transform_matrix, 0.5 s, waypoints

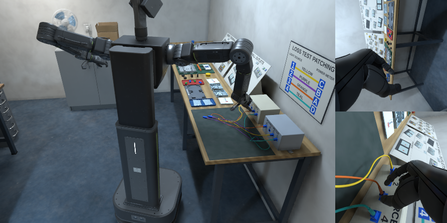R 211 -609 67, 18 -64 -74, 97 26 1, 12, tips 13 21 104, 21 53 106, 5 37 57, -9 35 49, -18 34 45. L 312 386 218, 70 18 -69, -25 97 0, 13, tips 12 -22 104, 13 -58 106, 5 -37 62, -8 -34 56, -18 -33 50. Base. Camera -1170 -445 836, 83 21 -52, 24 -97 -1
right matrix: -0.183 0.966 0.183 0.211 0.720 0.259 -0.644 -0.609 -0.670 0.013 -0.743 0.067; gripper: 0.012; thumb: 0.013 0.021 0.104; index: 0.021 0.053 0.106; middle: 0.005 0.037 0.057; ring: -0.009 0.035 0.049; little: -0.018 0.034 0.045
left matrix: -0.672 -0.250 0.697 0.312 -0.174 0.968 0.179 0.386 -0.720 -0.001 -0.694 0.218; gripper: 0.013; thumb: 0.012 -0.022 0.104; index: 0.013 -0.058 0.106; middle: 0.005 -0.037 0.062; ring: -0.008 -0.034 0.056; little: -0.018 -0.033 0.050
base: 0.000 0.000 0.000

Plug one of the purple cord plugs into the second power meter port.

right matrix: -0.546 0.653 0.526 0.192 0.480 0.758 -0.442 -0.549 -0.687 0.012 -0.727 0.097; gripper: 0.014; thumb: 0.013 0.020 0.104; index: 0.014 0.058 0.106; middle: 0.005 0.037 0.062; ring: -0.009 0.034 0.054; little: -0.018 0.032 0.049
left matrix: -0.672 -0.250 0.697 0.312 -0.175 0.968 0.179 0.387 -0.720 -0.002 -0.694 0.218; thumb: 0.012 -0.022 0.105; ring: -0.008 -0.034 0.055
